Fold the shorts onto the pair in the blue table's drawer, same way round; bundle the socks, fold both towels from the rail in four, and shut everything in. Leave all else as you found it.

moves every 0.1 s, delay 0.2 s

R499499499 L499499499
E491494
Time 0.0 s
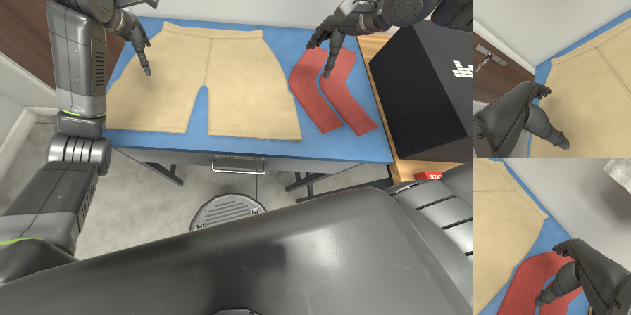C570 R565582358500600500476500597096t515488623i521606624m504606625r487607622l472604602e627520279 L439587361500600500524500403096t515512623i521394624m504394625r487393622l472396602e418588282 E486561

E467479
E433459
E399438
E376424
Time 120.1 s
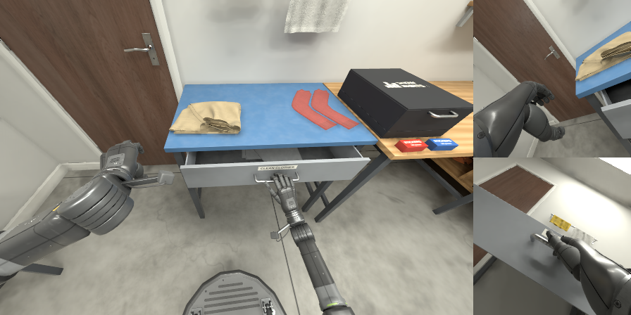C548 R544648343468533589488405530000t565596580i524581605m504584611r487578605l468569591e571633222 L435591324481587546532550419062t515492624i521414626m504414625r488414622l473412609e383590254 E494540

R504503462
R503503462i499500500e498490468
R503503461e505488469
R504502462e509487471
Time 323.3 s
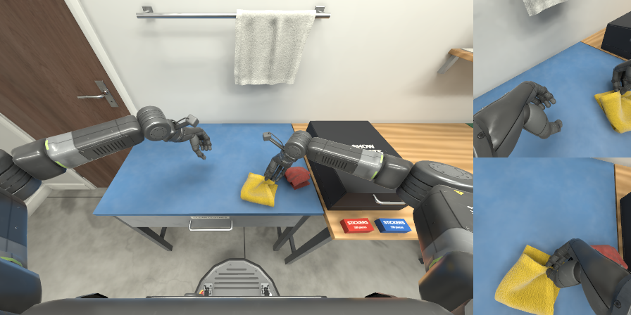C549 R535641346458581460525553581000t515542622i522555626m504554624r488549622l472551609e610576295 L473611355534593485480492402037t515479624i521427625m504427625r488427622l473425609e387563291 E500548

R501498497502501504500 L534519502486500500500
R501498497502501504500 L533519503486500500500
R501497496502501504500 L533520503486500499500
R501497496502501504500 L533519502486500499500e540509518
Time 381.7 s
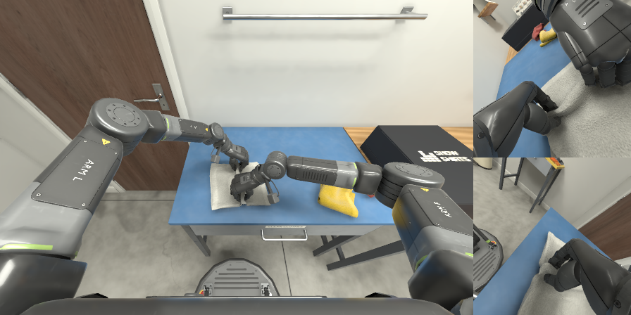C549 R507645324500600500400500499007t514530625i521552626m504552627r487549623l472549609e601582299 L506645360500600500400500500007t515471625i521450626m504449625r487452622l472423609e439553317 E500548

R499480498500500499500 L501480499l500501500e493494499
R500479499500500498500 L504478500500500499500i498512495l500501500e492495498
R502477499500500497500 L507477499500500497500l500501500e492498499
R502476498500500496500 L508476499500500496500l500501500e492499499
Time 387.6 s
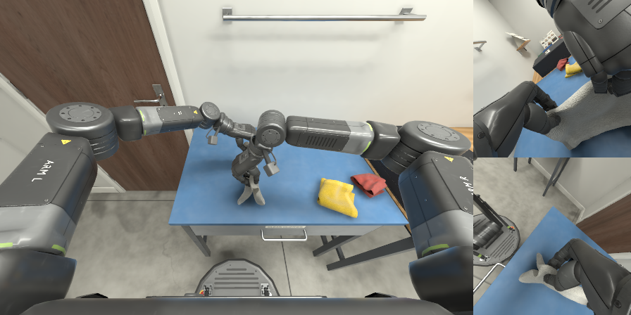C549 R514616324531595500405531499007t514529626i521550626m504551627r487548623l472549609e595559308 L518616361531595500405531499006t515469625i521448626m504449626r487453622l473430609e424555314 E500548

R500504498500500492500 L500503499501500491500
R500500499
hold
hold
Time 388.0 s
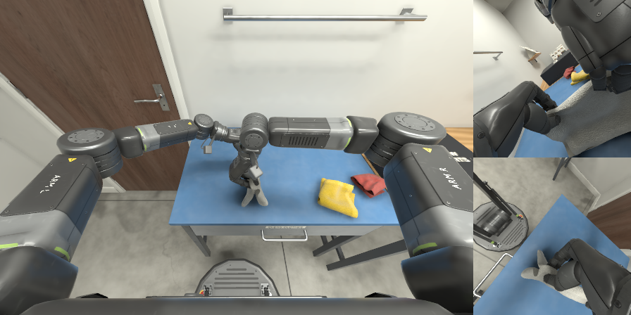C549 R515619324550587500413550499006t514529626i521550625m504550626r487548623l472549609e588557312 L518619361550587500413550500006t515469624i521448626m504448626r487453622l473430609e421567311 E500548

hold
L500499499
hold
hold
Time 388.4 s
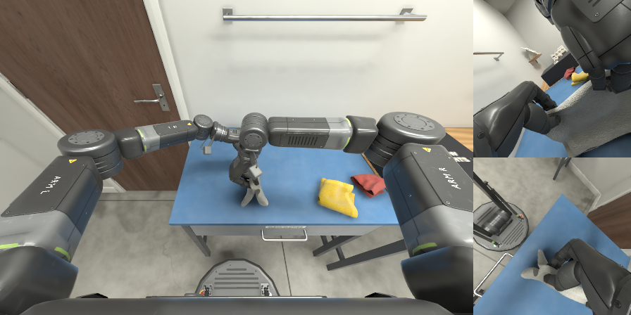C549 R515618324550587500413550499006t514529626i521550625m504550626r487548623l472549609e587557312 L518619361550587500413550500006t515469624i521448626m504448626r487453622l473430609e421568311 E500548

hold
hold
hold
R500499499
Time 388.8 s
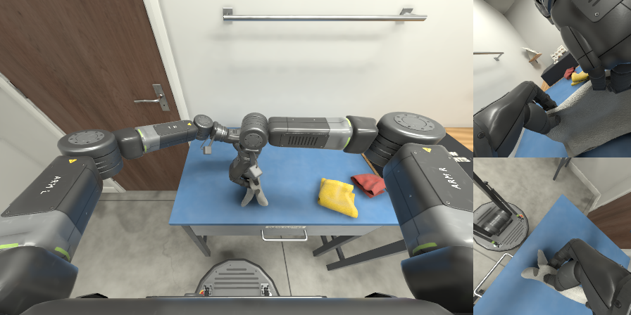C549 R515619324549587500413549499006t514529626i521550625m504550626r487548623l472549609e587557312 L518619361550587500413550500006t515469624i521448626m504448626r487453622l473430609e421568311 E500548

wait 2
R495501499500500499500 L495500499
R486503499 L487502499500500499500
R480504498500500498500 L480504499
R478504498 L477505499500500499500
R479504499 L479504499500500499500
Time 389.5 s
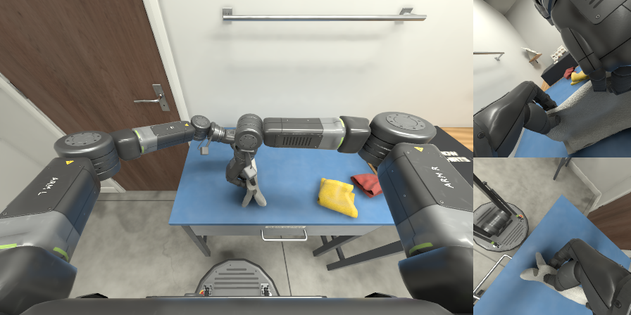C549 R512619324550587500413550499006t514529626i521550625m504550626r487548622l472549609e584558313 L516619361550586500414550500006t515469624i521448626m504448626r487453622l473430609e419568311 E500548

R480504499 L480504499
R480504498e478499505 L480504499
R480504498e479500504 L480504499
R482505499 L482505499
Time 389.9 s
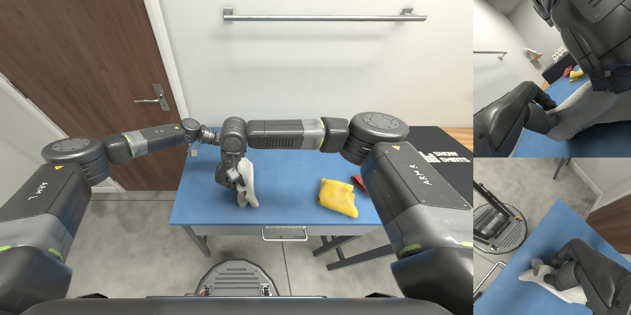C549 R502622324551586500414551499006t514529626i521550625m504550626r487548622l472549609e576559315 L506622361551586500414551500006t515469624i521448626m504448626r487453622l473430609e414570308 E500548

R485506499 L485506499
R487507499 L487508499
R487507499 L488507499
R488507499 L488507499
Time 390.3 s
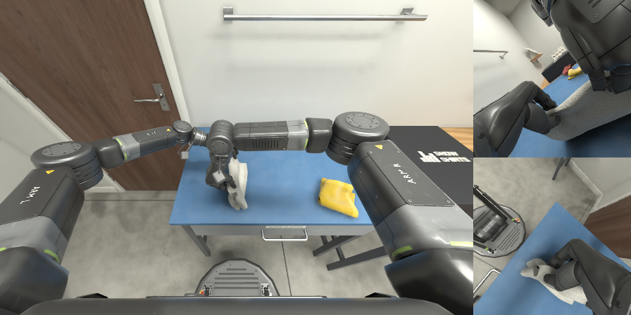C549 R495624323551586500414551499006t514529626i521550625m504550626r487548622l472549609e568560317 L498624361552586500414552499006t515469624i521448626m504448626r487453622l473430609e410571306 E500548

R488507499 L487507499
R491505498 L491504499
L496501499
R500499499
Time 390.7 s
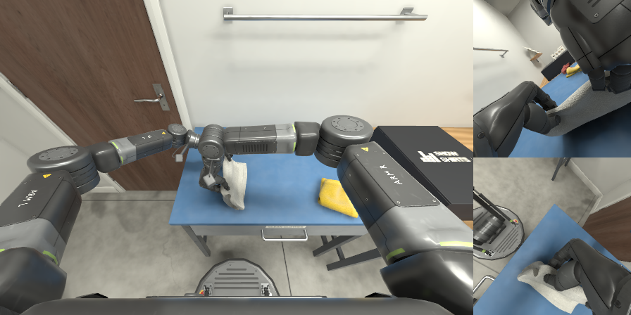C549 R489628323551586500414551499006t514529626i521550625m504550626r487548622l472549609e562562317 L493628361551586500414551500006t515469624i521448626m504448626r487453622l473430609e407573304 E500548

hold
hold
hold
hold
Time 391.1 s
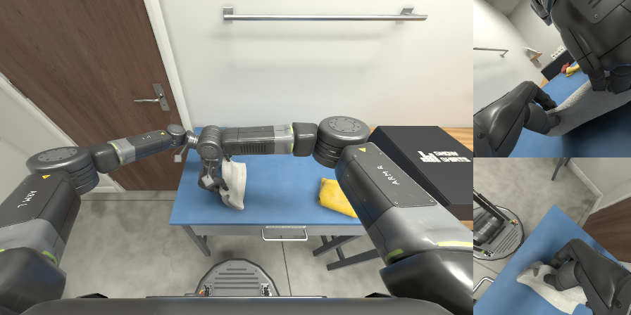C549 R489628324551586500414551499006t514529626i521550625m504550626r487548622l472549609e561563317 L492628361552586500414552500006t515469624i521448626m504448626r487453622l473430609e407573303 E500548

R501498498 L502498499
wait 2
R501499498
R501499498
R500500498 L500500499
R495504499 L495504499
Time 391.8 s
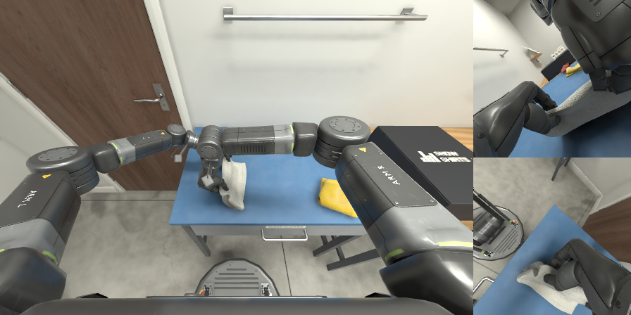C549 R489628323551586500414551499006t514529626i521550625m504550626r487548622l472549609e561563317 L493628361551586500414551500006t515469624i521448626m504448626r487453622l473430609e407573303 E500548

R490508499 L489507500
R487509499 L486509500
R487509498 L487509499
R487509498 L487509499
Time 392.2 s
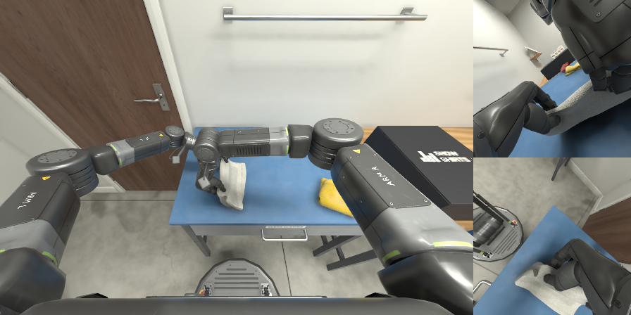C549 R486630323551586500414551499006t514529626i521550625m504550626r487548622l472549609e558564317 L489630361551586500414551500006t515469624i521448626m504448626r487453622l473430609e406574303 E500548

R487510498 L487510499
R485512499501500500500e484513496 L485512500
R483515499e481520494 L484514499
R482515498e480523492 L482515499
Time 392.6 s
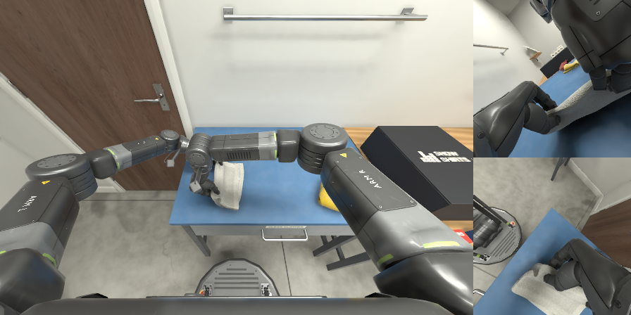C549 R480635323551586500414551499006t514529626i521550625m504550626r487548622l472549609e552567316 L483635361552586500414552500006t515469624i521448626m504448626r487453622l473430609e405577301 E500548

R482515498e481522491 L482515499
R484513499e482515492 L484512500
R486511499e482511493 L486511499
R486510499e483512492 L486509499
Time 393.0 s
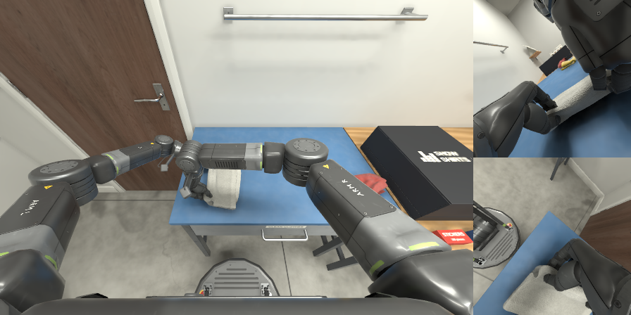C549 R472642323552586500414552499006t514529626i521550625m504551626r487548622l472549609e544575313 L476642360552586500414552500006t515469624i521448626m504448626r487452622l473430609e405580299 E500548

R487509498e484514491 L487509499
R492505498e490510493 L493505499
hold
hold
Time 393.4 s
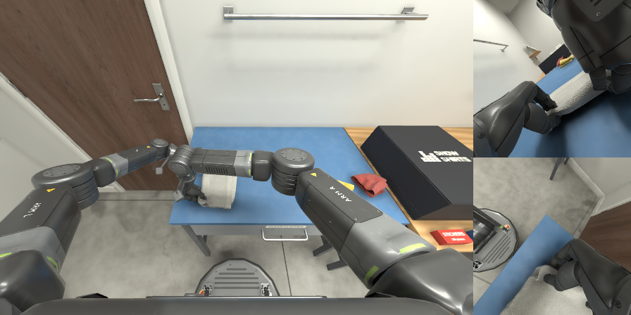C549 R466646323552586500414552499006t514529626i521550625m504551627r487548623l472549609e537581310 L470646360552586500414552500006t515469625i521448626m504448626r487452622l473430609e405582298 E500548

L501500500
R500499499t503521494i500492497m500495497r500502500l499503500 L499499500t501483495i499510496m500503498r500498500
R498498499t502509497i501507501m500507499r499510500l498510501 L498498499t500494498i500497499m500493499r500493500l500498500
R497498499t501497499i500517501m500516500r500519500l499521501 L498498499t500506500i500485501m500487500r499483501l500496500
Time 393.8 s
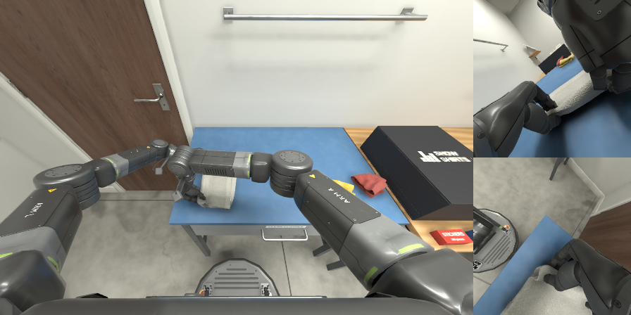C549 R466646323552586501414552499006t514529626i521550625m504551627r487548623l472549609e537582309 L470646361552586500414552500006t515469625i521448626m504448626r487452622l473430609e405583299 E500548

R498498499t501492499i499519500m500518499r500519499l501521500 L498498500t500509500i500482499m500483500r499480500l500496500
R498497499t501490500i499518499m500516499r501513499 L498497500t500511500i499484498m500486500r500486500
R499497499i500509499m500507499r501507499l501506499 L498496499t500506500i500492499r501495499
R499497499t500498500i500502499r500503500 L498497498t500502500i500498500r501495500
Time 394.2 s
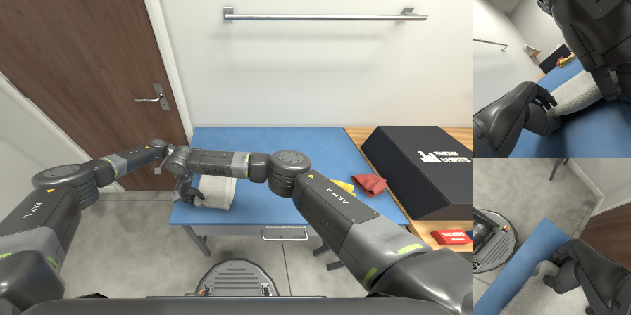C549 R464646323552586501414552499028t515525624i521568626m504568626r487568622l472571610e536581309 L468646361552586500414552500028t515475624i521432626m504433626r487434622l472426609e405583298 E500548

R498498500 L498497498
R497497500l500501500 L498497499
R498497499 L498497499
R498498499 L498498499
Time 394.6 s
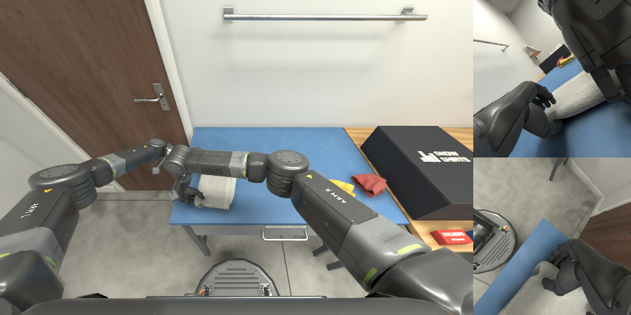C549 R463645323552586501414552499037t515521624i521573625m504573625r487572622l472574609e534581308 L467645361552586500414552500037t515479624i521428625m504427625r488428622l473426609e404582298 E500548

R498498499 L498498499
R498497499 L498497499
R497497499t500497500i500503500m500503500r500504500l500503500 L497496499t500502500i500497500m500498500r500497500l500497500
R492495499500500501500t500495500i500505500m500505500r500506500l500506500 L493494499500500501500t500505500i500494500m500495500r500494500l500494500
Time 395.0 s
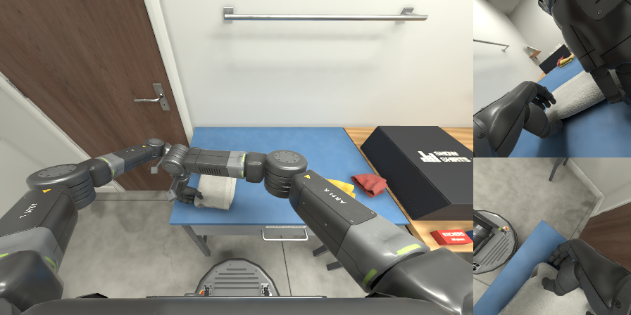C549 R462645323552586501414552499036t515521624i521572625m504573625r487572622l472575609e533581308 L466645361552586500414552500037t515479624i521428625m504427625r488427622l473426609e403582298 E500548

R487493499500500502500 L487493499500500502500i500495500
R485491499500500503500 L484492498500500503500
R487490499500501503500 L485490498500500503500
R495483498501503506500 L491483497500497504500
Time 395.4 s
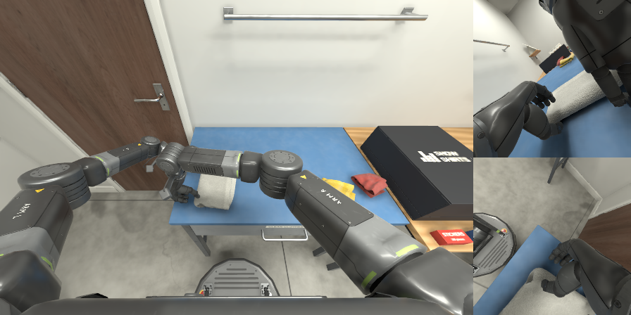C549 R458643323550586500414550499045t515517624i521577625m504577625r487577622l472580610e530580307 L462643361550586500414550500045t515483624i521423625m504423625r488422622l473421609e401580297 E500548

R505477497501506509500 L496476494500494505500
R512474497501508511500 L499473492499493505500
R513473497501508511500e533496511 L499473492499492505500
R512473497501508511500e531494510 L499473493500492505500
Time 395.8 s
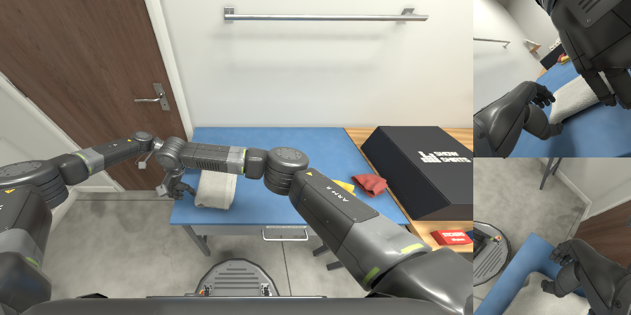C549 R456637323543590499410543504046t515516624i521577625m504577625r487578622l472580609e533579309 L458637360545589502411545496047t515484624i521422625m504423625r488422622l473420609e395574294 E500548

R510475497500507510500e527492508 L499476493500493505500
R507485498500505506500e516494505 L499485495500495503500
Re505496502
R501500499 L501499499
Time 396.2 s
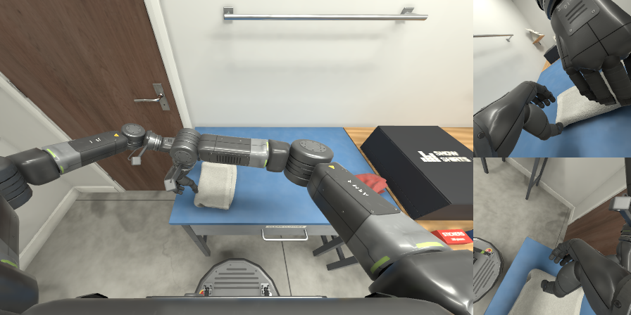C549 R460625322526596496405527516046t515516624i521577625m504577625r487578622l472580609e547576313 L456625357537593507409538484047t515484624i521422625m504423625r488422622l473420609e386565288 E500548

hold
R503498499500500501500t500498500i500502500m500502500r500502500l500501500 L501497499500500500500t500502500i500498500m500498500r500498500l500498500
R515492502502505505500t500497500i500503500m500503500r500503500l500502500 L503491501500495500500t500503500i500497500m500497500l500497500
R529486505504511508500 L505485503500489500500
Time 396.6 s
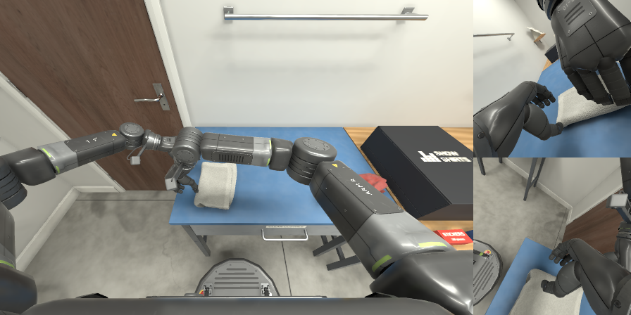C549 R460625322526597496405526517046t515516624i521577625m504578625r487578622l472581609e548575314 L456625357537593507409538483047t515484624i521422625m504422625r488421622l473420609e385563287 E500548

R536483506506513510500 L507481504500487500500r500499500
R537484506506513511500 L507481504500487500500
R536484506505513511500 L505481504500486500500
R535484506505514510500 L505481504500486500500
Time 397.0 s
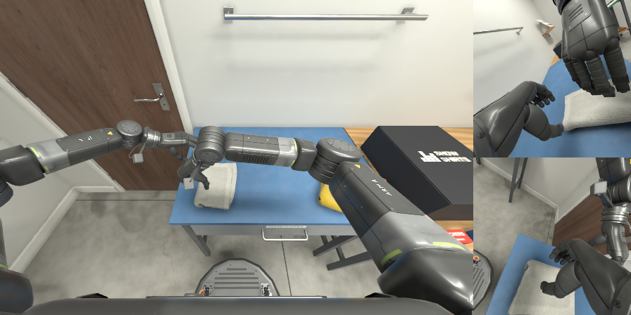C549 R471620324513599499406513532052t515514624i521580625m504580625r487581622l472582609e563576314 L458619359536593512412538470052t515486624i521420625m504420625r487420622l473417609e383560285 E500548

R534484506505513510500 L506482504500486500500
R535484506505513510500 L506482504500486500500
R536484506505513510500 L507481504500487500500
R536484506506513510500 L508481504500487501500
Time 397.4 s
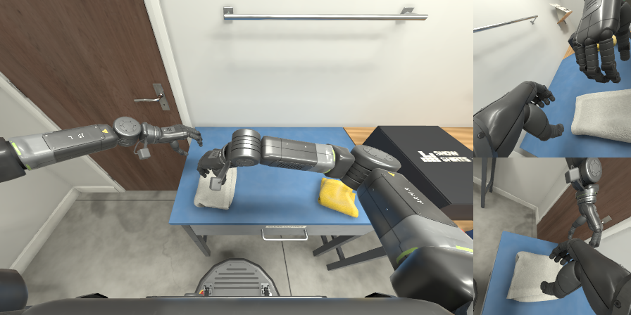C549 R485613328498600506414495551052t515514624i521580625m504580625r487581622l472582609e583579310 L459612361532593519421538452052t515486624i521420625m504420625r487419622l473417609e381553283 E500548

R535484506506514511500 L507481504500486501500
R534485506505513510500e534501477 L506481504500487500500
R526490504505510507500 L505486502500490500500
R518494503505508503500 L504492501501492500500
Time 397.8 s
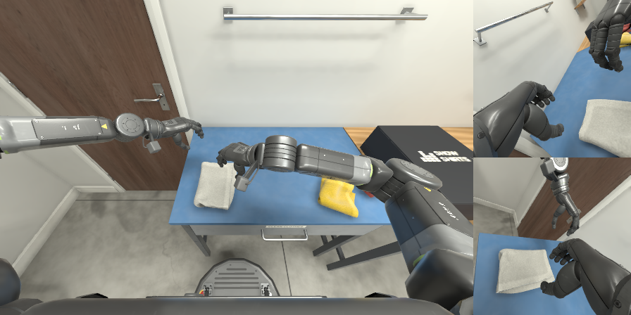C549 R499606331484597516428477566052t515514624i521580625m504580625r487581622l472582609e600581301 L462604364528593525432537437052t515486624i521420625m504420625r487419622l473417609e384537285 E500548

R513497503505507502500 L503494501501493499500e510484503
R513497504506507502500 L502494501501494500500e505492501
R518496505508509502500 L503493500500492501500e506491501
R524495506510512503500 L506490501500489500500e509487502
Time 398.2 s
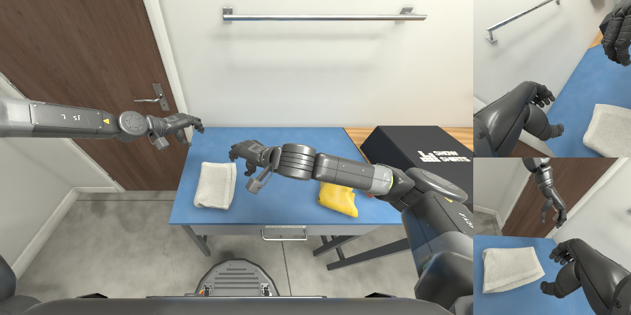C549 R506604333481595525438468572052t515514624i521580625m504580625r487581622l472582609e608582295 L463601365525592529440539430052t515486624i521420625m504420625r487419622l473417609e390525287 E500548

R527494506511513504500 L508489500501487500500e512486504
R528494507511514504500 L508488501501486500500e512487504
R528495508511514504500 L507489502501487500500e512490505
R527495507512514504500 L507489502501487500500e511492505
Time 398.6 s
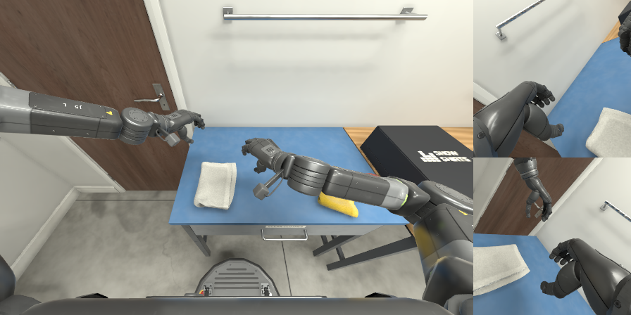C549 R516602337482589542453455576052t515514624i521580625m504580625r487581622l472582609e613585288 L465597366520592534452539421052t515486624i521420625m504420625r487419622l473417609e393520288 E500548

R527494508512514504500 L507489501501487500500e510495506
R527494508512514504500 L507489501501487499500e509497506
R527495508511514504500 L506489501501487499500e508500507
R526496508511514504500 L506489502501487500500e509501508
